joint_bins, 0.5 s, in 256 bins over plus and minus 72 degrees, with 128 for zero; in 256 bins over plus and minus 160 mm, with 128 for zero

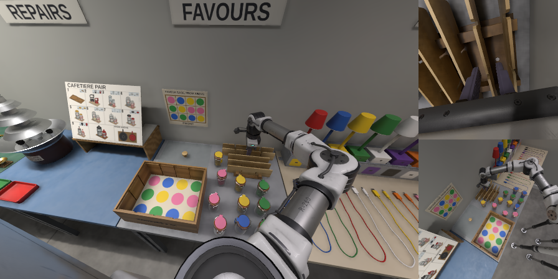R joints 39 95 -105 77 -81 77 -63, 844 -17 816, 0 -1 -100, 99 17 0, 28. Torso joints 614. Base. Camera 250 26 1412, 70 23 -67, 31 -95 0

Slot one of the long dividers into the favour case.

128 128 128 127 128 128 128 0 128 128 128 128
